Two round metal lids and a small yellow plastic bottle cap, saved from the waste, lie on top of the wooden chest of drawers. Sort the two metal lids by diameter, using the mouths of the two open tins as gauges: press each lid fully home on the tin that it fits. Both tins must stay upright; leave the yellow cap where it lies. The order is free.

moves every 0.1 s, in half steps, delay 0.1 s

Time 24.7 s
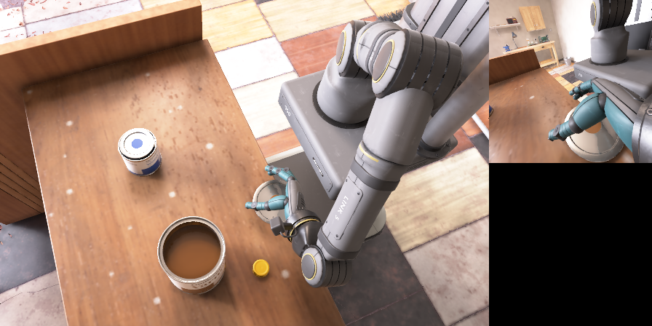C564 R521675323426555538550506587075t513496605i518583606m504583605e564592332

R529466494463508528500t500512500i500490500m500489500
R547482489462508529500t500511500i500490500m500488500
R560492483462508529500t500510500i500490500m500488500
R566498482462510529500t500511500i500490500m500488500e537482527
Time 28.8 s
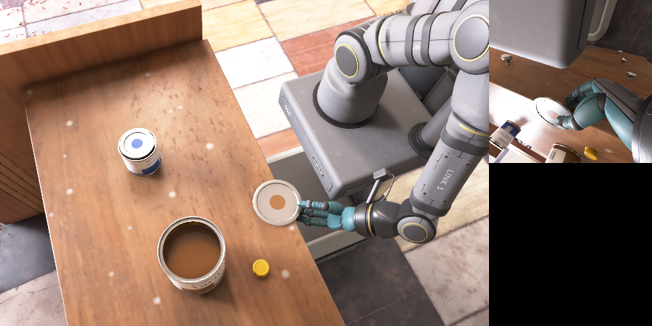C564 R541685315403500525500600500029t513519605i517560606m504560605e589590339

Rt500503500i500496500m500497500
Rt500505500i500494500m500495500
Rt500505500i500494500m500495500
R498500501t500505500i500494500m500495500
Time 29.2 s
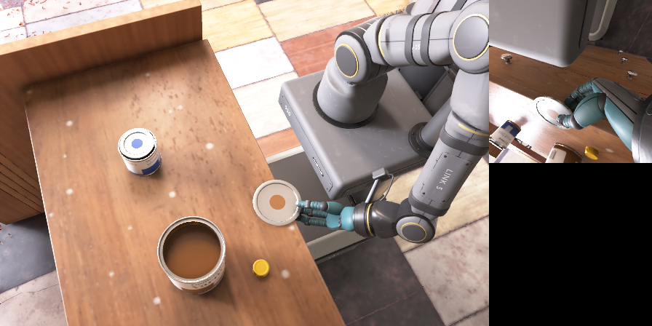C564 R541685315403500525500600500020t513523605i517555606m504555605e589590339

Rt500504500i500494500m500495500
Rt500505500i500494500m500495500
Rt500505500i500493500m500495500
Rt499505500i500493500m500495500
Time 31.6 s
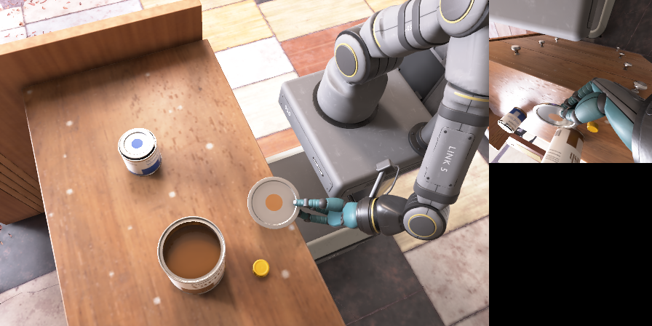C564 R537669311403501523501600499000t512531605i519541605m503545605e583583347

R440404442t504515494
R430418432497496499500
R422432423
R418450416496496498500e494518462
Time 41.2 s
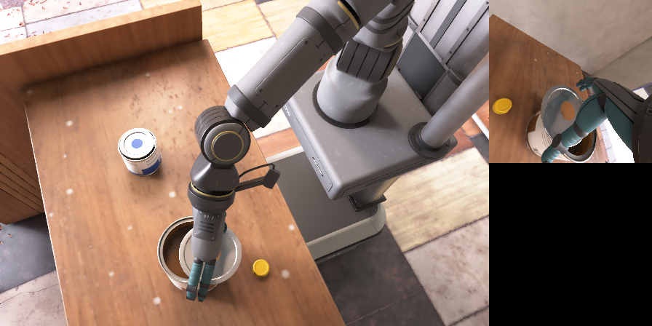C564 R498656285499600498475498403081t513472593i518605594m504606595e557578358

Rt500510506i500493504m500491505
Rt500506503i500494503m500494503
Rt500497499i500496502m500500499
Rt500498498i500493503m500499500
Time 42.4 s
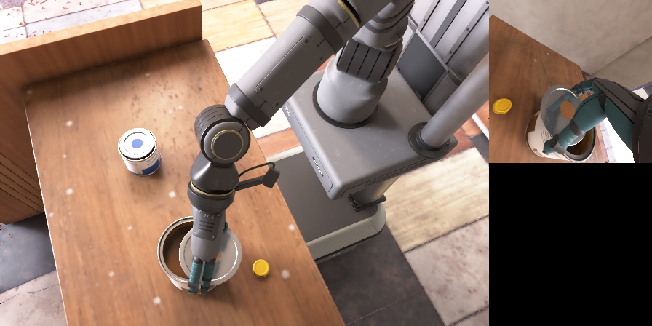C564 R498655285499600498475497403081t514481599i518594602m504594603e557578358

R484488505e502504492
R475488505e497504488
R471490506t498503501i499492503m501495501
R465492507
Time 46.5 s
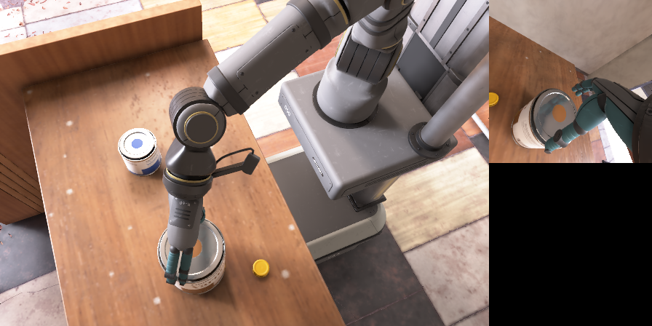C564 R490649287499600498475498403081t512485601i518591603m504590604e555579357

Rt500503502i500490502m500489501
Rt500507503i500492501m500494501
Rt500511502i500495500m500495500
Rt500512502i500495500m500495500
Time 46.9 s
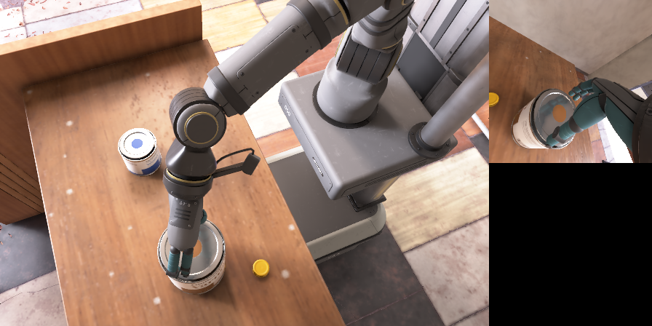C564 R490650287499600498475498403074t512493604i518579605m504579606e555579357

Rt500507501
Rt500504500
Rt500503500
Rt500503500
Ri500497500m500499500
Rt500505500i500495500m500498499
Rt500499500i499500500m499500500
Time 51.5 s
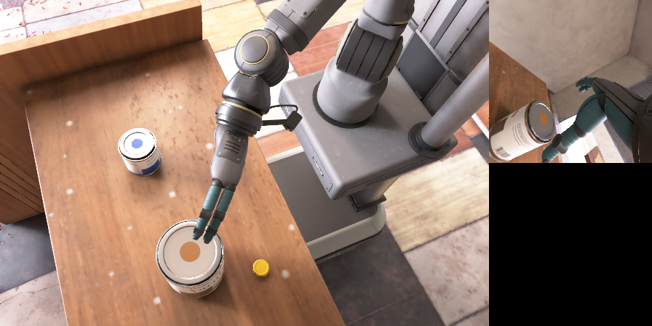C564 R500632298466584459484451414081t512470591i518609591m503607594e572575389

R511486519
Rt500499499
R500498504
hold
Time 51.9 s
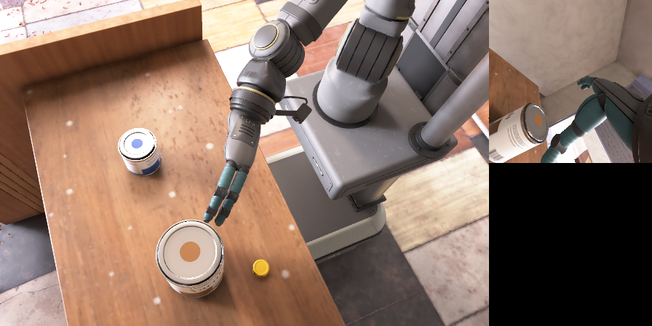C564 R502630301462581455486447417081t513469589i518610590m503611591e574576393

hold
hold
hold
hold
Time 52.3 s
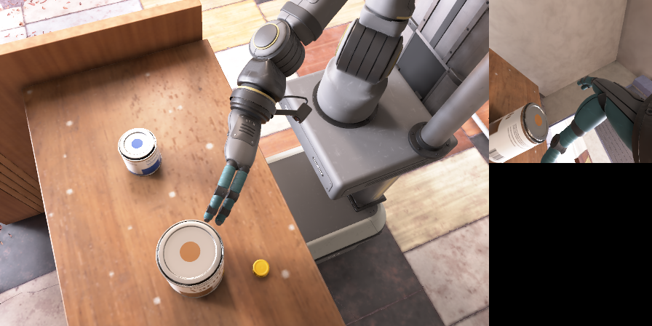C564 R502630301462581455486447417081t513469589i518610590m503611591e574576394

hold
hold
hold
hold
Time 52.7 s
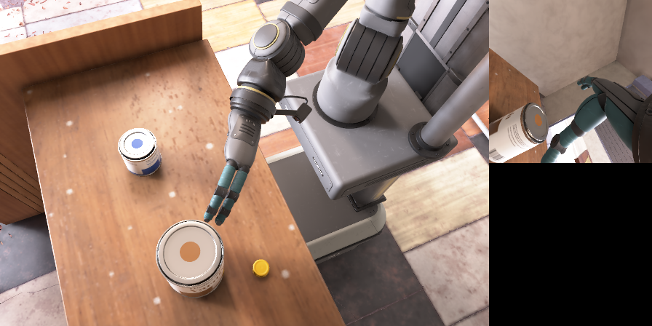C564 R502630301462581455486447416081t513469589i518610590m503611591e574576394

done
